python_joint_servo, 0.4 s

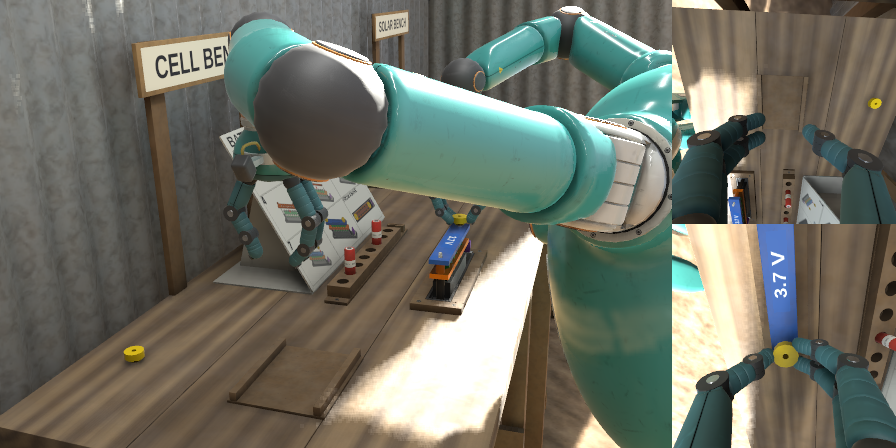R joints 117 69 -88 127 -78 78 -114, 382 -145 949, 0 0 -100, 97 25 0, 18, tips 0 -18 144, 12 17 146, -12 17 146. L joints 115 102 -79 121 -68 93 61, 382 337 1041, 0 0 -100, 96 27 0, 41, tips 0 29 145, 12 -28 147, -12 -28 147. Torso joints 435. Base. Camera -141 905 1322, 58 -76 -31, -80 -59 -4
right.servo_j([2.039, 1.206, -1.534, 2.217, -1.358, 1.355, -1.986])
right.gripper.move(0.018)
right.move_thumb(0.000, -0.018, 0.144)
right.move_index(0.012, 0.017, 0.146)
right.move_middle(-0.012, 0.017, 0.146)
left.servo_j([2.013, 1.778, -1.381, 2.118, -1.188, 1.627, 1.067])
left.gripper.move(0.041)
left.move_thumb(0.000, 0.029, 0.145)
left.move_index(0.012, -0.028, 0.147)
left.move_middle(-0.012, -0.028, 0.147)
torso.move(0.435)
base.move(0.000, 0.000, 0.000)

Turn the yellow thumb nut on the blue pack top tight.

right.servo_j([2.054, 1.195, -1.574, 2.209, -1.360, 1.327, -1.140])
right.gripper.move(0.003)
right.move_thumb(0.000, 0.001, 0.136)
right.move_index(0.012, 0.003, 0.140)
right.move_middle(-0.012, 0.001, 0.140)
left.servo_j([2.002, 1.772, -1.389, 2.117, -1.194, 1.618, 1.066])
torso.move(0.438)
